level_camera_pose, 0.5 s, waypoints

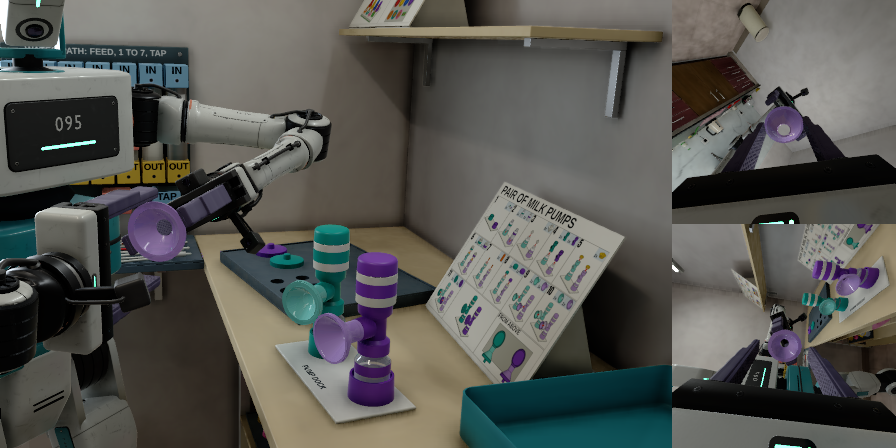R -203 218 760, 19 1 98, 0 100 -1, 90. L -198 220 811, -19 0 -98, 85 -50 -17, 69. Base. Camera 529, 1 25 97, 100 -3 0
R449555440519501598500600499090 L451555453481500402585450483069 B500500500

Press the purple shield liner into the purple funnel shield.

R449555443519500598500600501090 L451555453480500402585450483060
